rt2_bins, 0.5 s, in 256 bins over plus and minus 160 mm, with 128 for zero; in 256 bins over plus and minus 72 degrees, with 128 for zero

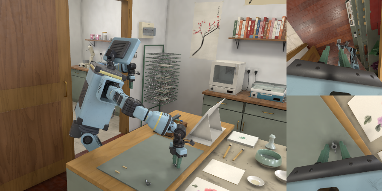R 325 -749 22, -1 1 -100, 11 -99 -1, 33. L 342 307 240, 0 0 -100, 1 -100 0, 30. Base. Camera -266 -1772 742, 32 91 -26, 94 -33 4

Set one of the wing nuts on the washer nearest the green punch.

0 128 128 124 128 128 128 227 128 128 128 128 128 128 185 128 128 128
